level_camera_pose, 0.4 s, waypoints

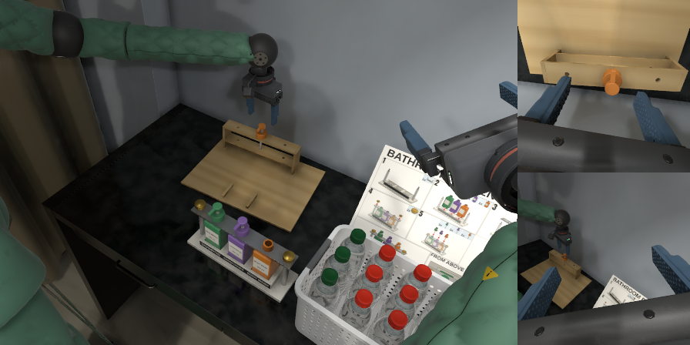R 253 267 381, -3 21 98, 89 -43 12, 110. L 45 693 937, 7 100 2, -78 4 62, 76. Base. Camera 896, 3 71 71, 100 -5 0
R563567345497521598589457512110 L511673484507600502422504562076 B500500500

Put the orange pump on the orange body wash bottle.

L512680492500600500412500548076
